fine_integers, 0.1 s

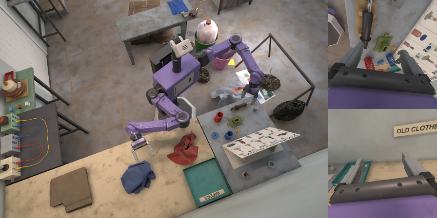R 388 -563 316, 96 -24 -10, -24 -97 4, 94. L 525 313 143, 30 -42 -86, 89 -20 41, 94. Base. Camera 668 -531 1488, -36 21 -91, 64 76 -8
38834,-56275,31568,21882,-2328,19684,9400,52515,31301,14346,20876,15441,-171,9400,0,0,0

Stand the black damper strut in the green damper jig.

38502,-56104,31838,21820,-2318,19738,9400,52022,31574,14616,20829,15403,-110,9400,-110,0,23
